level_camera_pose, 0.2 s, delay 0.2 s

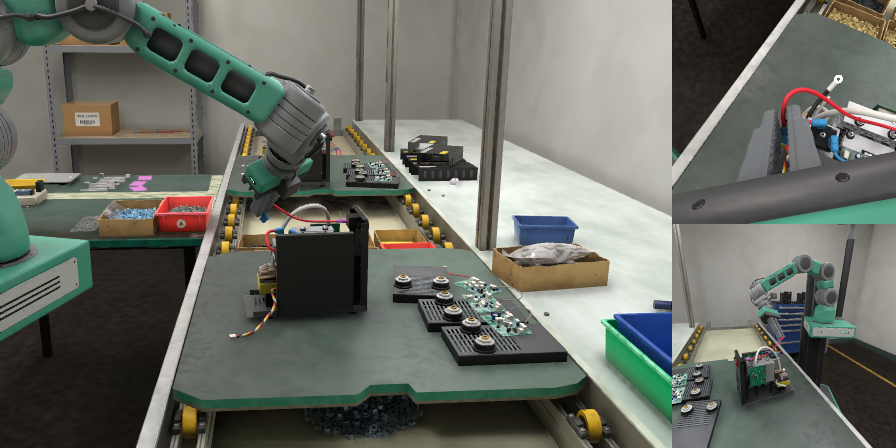R -135 312 1283, -31 69 66, 74 -27 62, 10. Camera 646, 0 26 97, 100 -1 0
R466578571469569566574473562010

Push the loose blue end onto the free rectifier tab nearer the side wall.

R467579573475572565551453572000
